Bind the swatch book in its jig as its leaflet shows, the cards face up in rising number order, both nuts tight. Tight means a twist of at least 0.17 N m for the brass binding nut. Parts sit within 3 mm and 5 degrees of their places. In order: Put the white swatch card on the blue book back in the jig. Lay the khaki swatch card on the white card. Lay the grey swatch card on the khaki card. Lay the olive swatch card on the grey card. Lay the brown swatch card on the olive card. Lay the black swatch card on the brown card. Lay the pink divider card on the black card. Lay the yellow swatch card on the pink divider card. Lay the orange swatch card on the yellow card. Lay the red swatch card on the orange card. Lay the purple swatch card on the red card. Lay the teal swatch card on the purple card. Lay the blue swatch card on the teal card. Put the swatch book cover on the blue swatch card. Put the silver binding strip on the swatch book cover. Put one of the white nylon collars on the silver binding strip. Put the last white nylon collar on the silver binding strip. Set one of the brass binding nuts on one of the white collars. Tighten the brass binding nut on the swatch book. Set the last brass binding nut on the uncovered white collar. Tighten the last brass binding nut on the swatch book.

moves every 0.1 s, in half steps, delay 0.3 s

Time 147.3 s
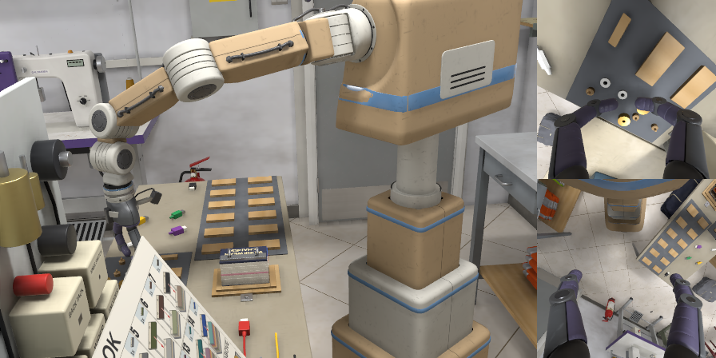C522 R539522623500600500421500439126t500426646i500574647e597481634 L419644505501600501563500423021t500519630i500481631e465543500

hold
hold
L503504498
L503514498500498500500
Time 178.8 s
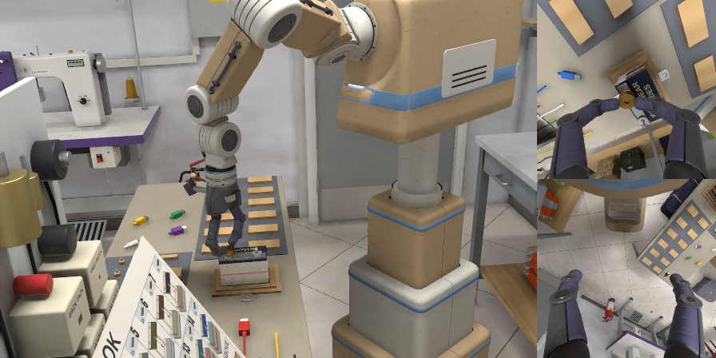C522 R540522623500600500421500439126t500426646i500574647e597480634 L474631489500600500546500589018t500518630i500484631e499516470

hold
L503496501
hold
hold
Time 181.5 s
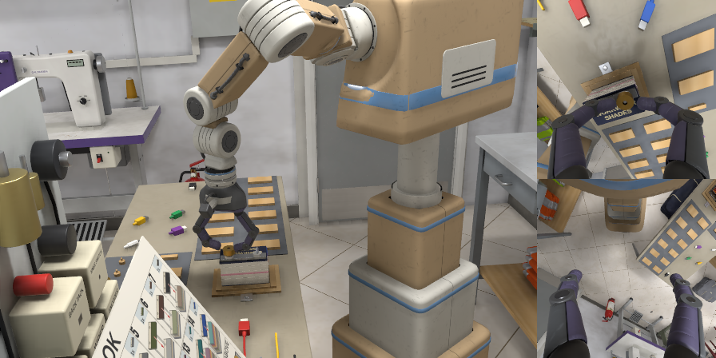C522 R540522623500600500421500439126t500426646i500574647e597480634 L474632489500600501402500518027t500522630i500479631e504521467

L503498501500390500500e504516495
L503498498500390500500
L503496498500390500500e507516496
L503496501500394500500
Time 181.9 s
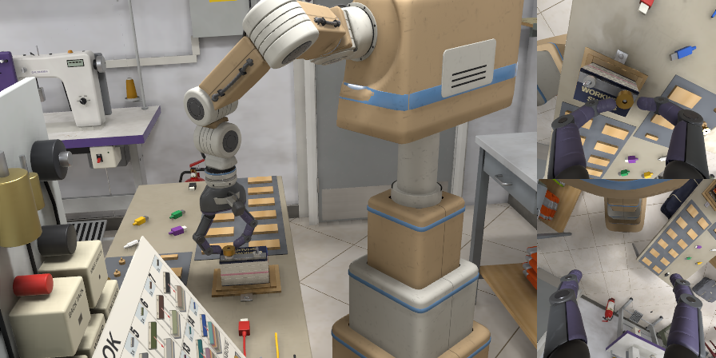C522 R540522623500600500421500439126t500426646i500574647e597480634 L473632489500600500418500442027t500522630i500478631e506523465

L503496501500394500500
L503498501500390500500e504514495
L503498501502394499500
L502498499502392499500e505518497
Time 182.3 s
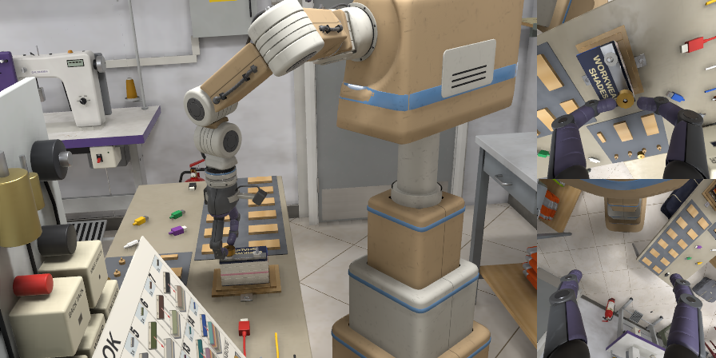C522 R540522623500600500421500439126t500426646i500574647e597480634 L474632489500600500485500401027t500522630i500478631e507526464

L502496499500392500500
L503496501500390500500
L504496500500392500500e505514497
L503498501500394500500
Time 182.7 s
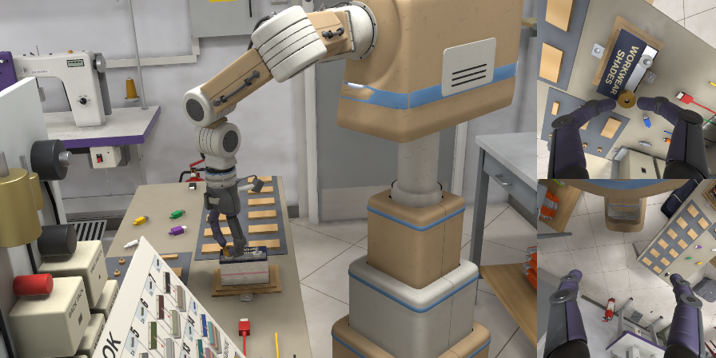C522 R540522623500600500421500439126t500426646i500574647e597480634 L474632489500600500560500420027t500522630i500478631e509529463

L502498499500392500500e505516497
L502498499500392500500
L503496501500398500500e506518499
L504496500500434500500
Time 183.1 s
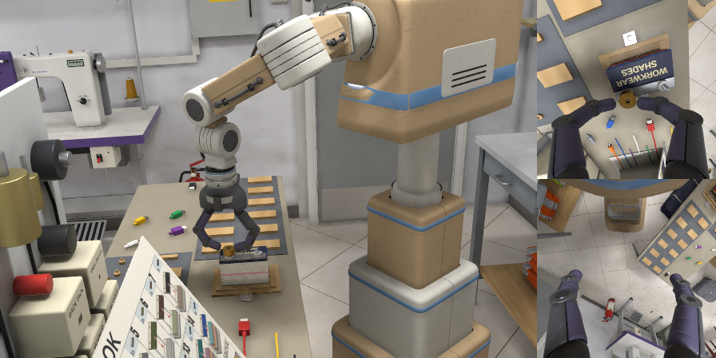C522 R540522623500600500421500439126t500426646i500574647e597480634 L474632489500600500599500489027t500522630i500478631e510532463

hold
hold
hold
Lt500495500i500505500
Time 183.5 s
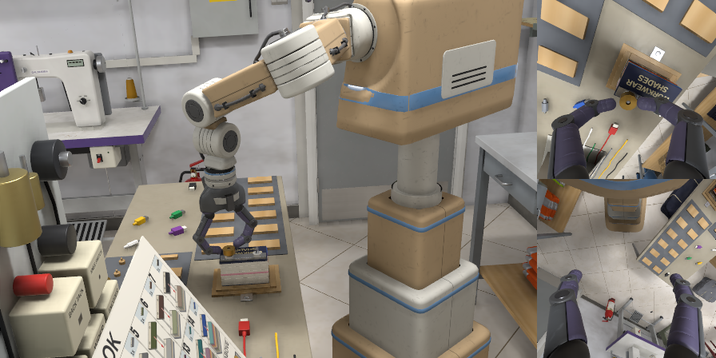C522 R540522623500600500421500439126t500426646i500574647e597481634 L474632489500600500585500553027t500522630i500478631e512535462

L505498501498502501500
L505498501498504501500i500505500
L504496500500508500500t500501499i500501499
L502498499500520500500t500499498i500504497
L503498501500536500500
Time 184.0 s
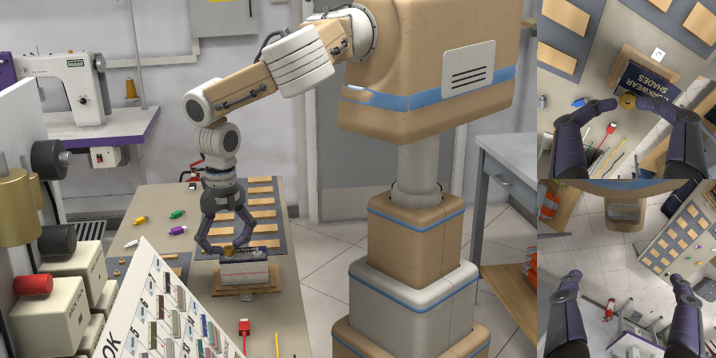C522 R540522623500600500421500439126t500426646i500574647e597481634 L474632489500600500584500554021t500519630i500482631e512535462

L503498501500566500500t500497499i500505498
L504498500500592500500i500504499e496490500
L504498500500604500500i500505499
L504498500500608500500t500496499i500506498e495490503
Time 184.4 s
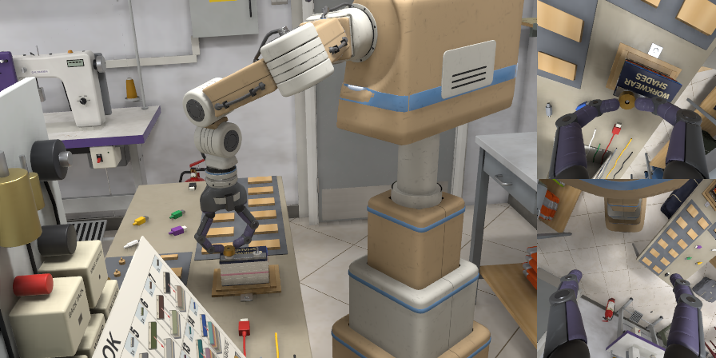C522 R540522623500600500421500439126t500426646i500574647e597481634 L474632489500600499592500540019t500519629i500483629e511534463

Re497510499 L503498501500608500500i500508497
L502498499500610500500t500495498
L502498499500610500500i500509496e492488502
L503498498500606500500t500494497
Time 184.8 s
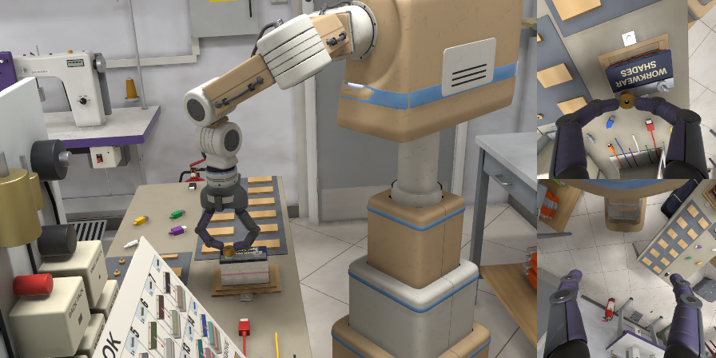C522 R540522623500600500421500439126t500426646i500574647e597480634 L474632489500600499595500469019t500518629i500483630e510531463

L503498498500606500500i500510496
L502498499500608500500e493492504
L503500501500610500500
L502498499500610500500
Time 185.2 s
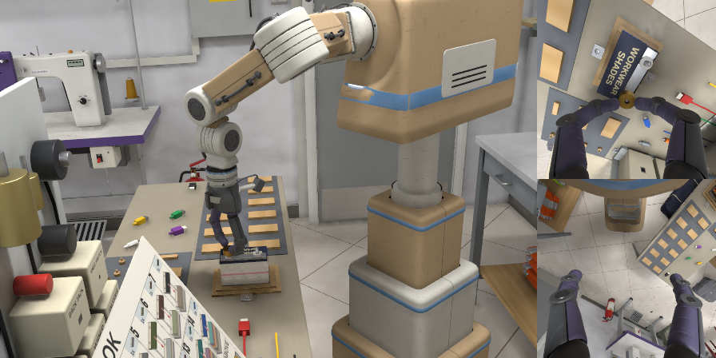C522 R540522623500600500421500439126t500426646i500574647e597480634 L474632489500600500544500410018t500518630i500483630e509529464

L502498499500608500500
L502498499501606502500e493492504
L502498499501608502500
L502498499500608500500
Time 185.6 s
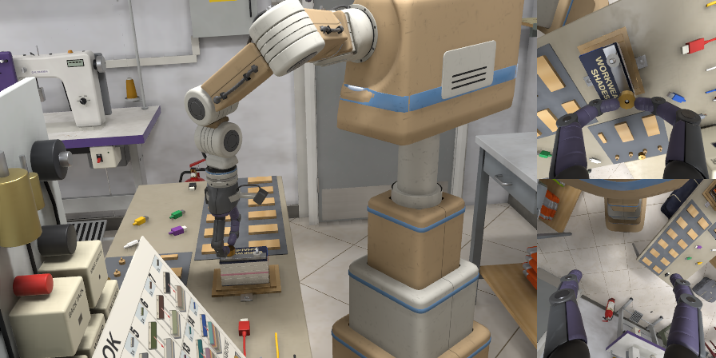C522 R540522623500600500421500439126t500426646i500574647e597481634 L474632489500600500465500406018t500518630i500483630e507526465

L502500499500606500500e487492505
L502500499500606500500
L502498499499608503500
L502498499501610502500e493492504
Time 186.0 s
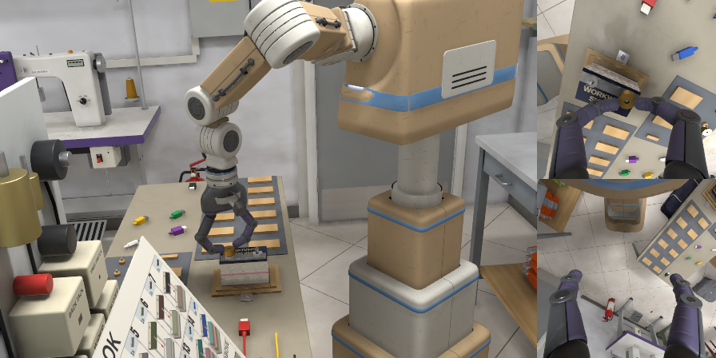C522 R540522623500600500421500439126t500426646i500574647e597481634 L474632489501600501409501460018t500518630i500483630e505523466

L501500502500608500500
L500500500500608500500
L500498500501608502500e491490508
L503498501501608502500
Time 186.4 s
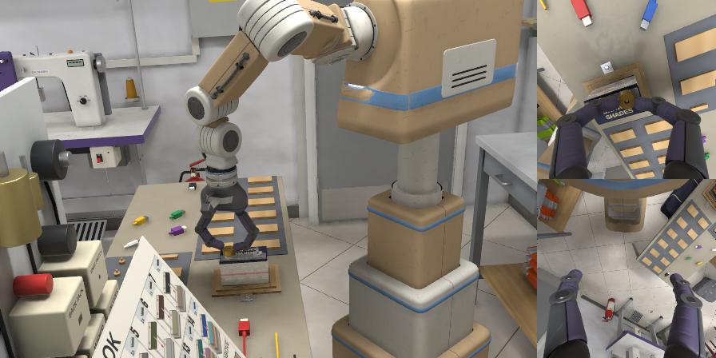C522 R540522623500600500421500439126t500426646i500574647e597480634 L474632489501600500407501537018t500518630i500483630e503521467

L503500501501606502500e495496503
L501500502500608500500
L503498501500608500500
L503498501500600500500
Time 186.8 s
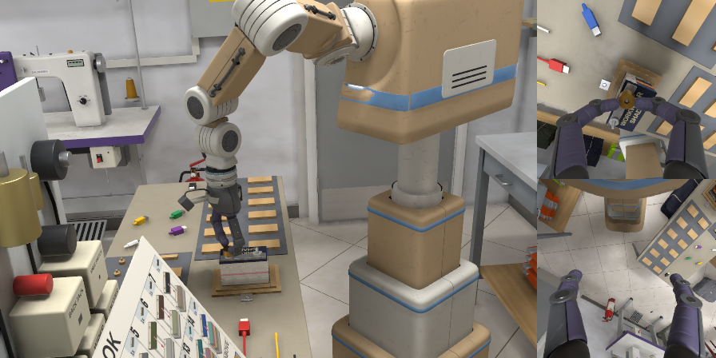C522 R540522623500600500421500439126t500426646i500574647e597481634 L474632489501600500462501592018t500518630i500483630e501518469

L503500501500564500500e497500502
hold
L503498501
hold
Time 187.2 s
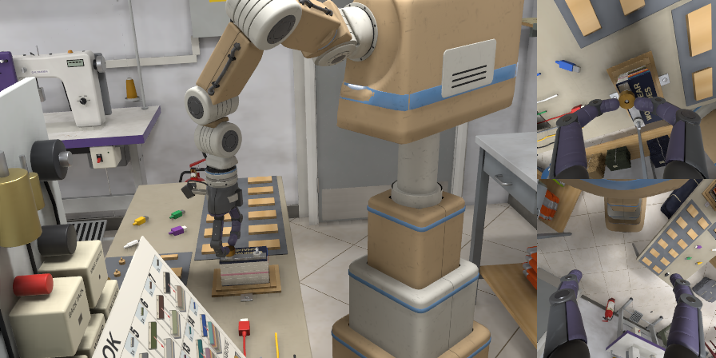C522 R540522623500600500421500439126t500426646i500574647e597480634 L474632489500600499538501593018t500518630i500483630e499516470

Lt500496498i500507497
L503498501501496502500t500498499i500503499
L503496501501490502500t500501500i500499500
L503496501500480500500t500503500i500497500
L503496501502466499500t500504500i500496500
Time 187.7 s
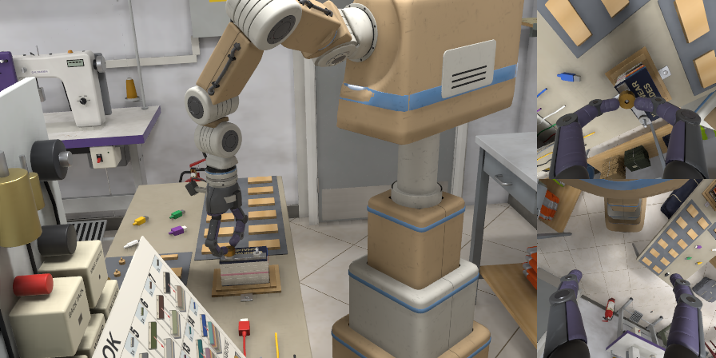C522 R540522623500600500421500439126t500426646i500574647e597480634 L474632489500600499547501588018t500518630i500483630e499516470

L503498501500436500500i500496500
L503498498500408500500
L503496498500396500500e508514493
L503496498500392500500
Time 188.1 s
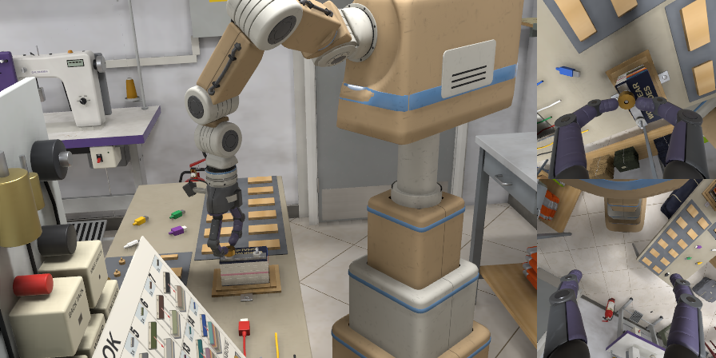C522 R540522623500600500421500439126t500426646i500574647e597480634 L474632489500600500534500594023t500521630i500481630e500516470

L503496498500392500500
L503498501500392500500e508514490
L503498501500392500500
L503498501500392500500
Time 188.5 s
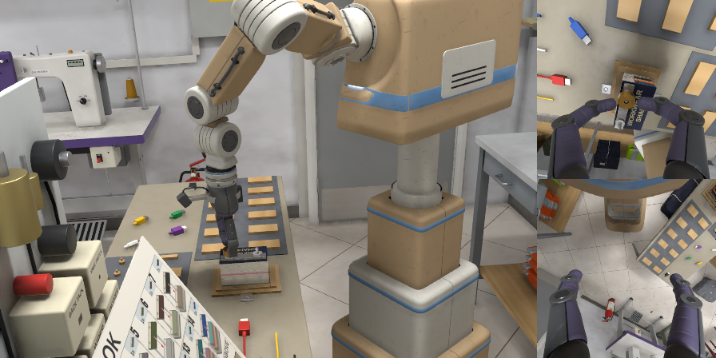C522 R540522623500600500421500439126t500426646i500574647e597481634 L474632489501600500463500593027t500522630i500479630e502518468

L503496501500392500500e505514497
L503496501500394500500
L503496501500392500500e509516492
L502496499500392500500
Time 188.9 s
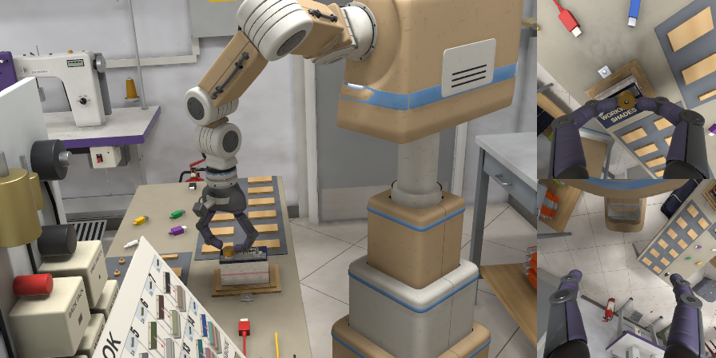C522 R540522623500600500421500439126t500426646i500574647e597480634 L474632489500600500407500537027t500522630i500479630e503520467

L503498498500394500500
L504498500500392500500e507516496
L503498501500390500500
L503496501500392500500
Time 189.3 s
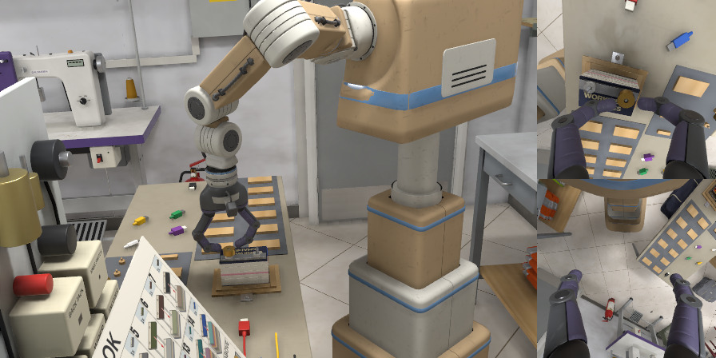C522 R540522623500600500421500439126t500426646i500574647e597480634 L474632489500600501409500459027t500522630i500479630e506523465

L503496498500392500500e509516495
L503498501500392500500
L503498501502392499500
L503496501502392499500e505514497
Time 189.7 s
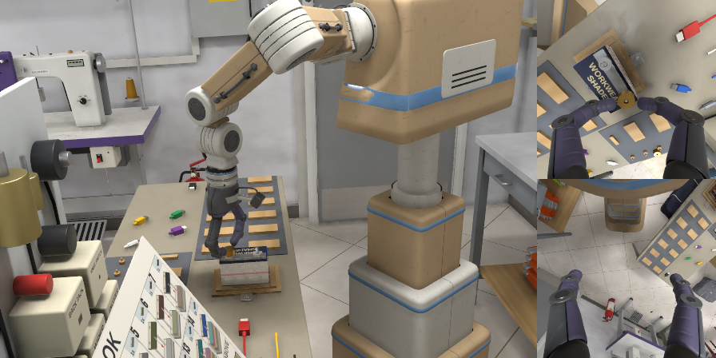C522 R540522623500600500421500439126t500426646i500574647e597480634 L474632489500600500466500406027t500522630i500479630e507525464

L502496499500392500500
L503498498500394500500
L503498501500394500500e503516498
L503496501500390500500
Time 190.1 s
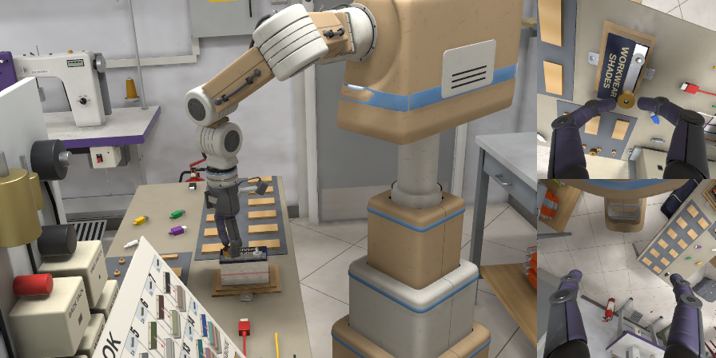C522 R540522623500600500421500439126t500426646i500574647e597480634 L474632489500600500544501410027t500522630i500479630e509529463

L503496501500392500500
L504496500500390500500e503516498
L502498499500392500500
L502498499500402500500
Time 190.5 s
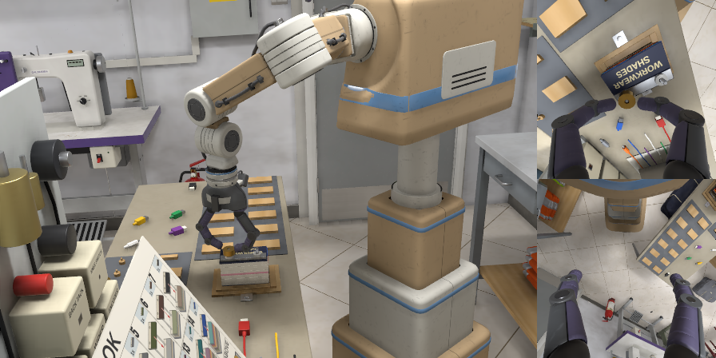C522 R540522623500600500421500439126t500426646i500574647e597481634 L474632489500600500595500468027t500522630i500479630e510531463

L503498501500436500500
L503496501500478500500
L503496501500496500500
hold
